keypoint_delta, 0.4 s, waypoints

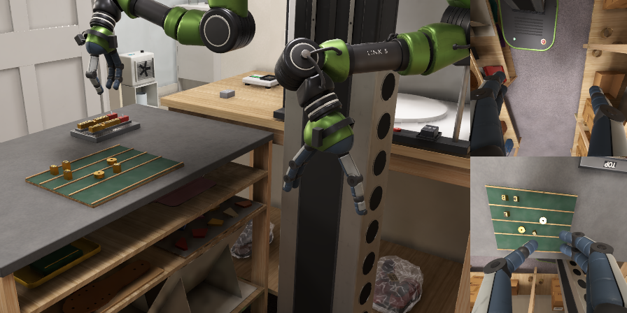R -336 309 1326, 2 100 5, 41 -5 91, 33, tips 0 -26 146, 12 24 147, -12 25 147. L 162 394 845, 0 100 0, 73 0 -68, 126, tips 0 75 145, 12 -74 147, -12 -74 147. Base. Camera 533, 0 36 93, 100 0 0

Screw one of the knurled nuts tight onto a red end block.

R502599488502499492498499503t500500500i500500500m500500500 L500597500 B500500500
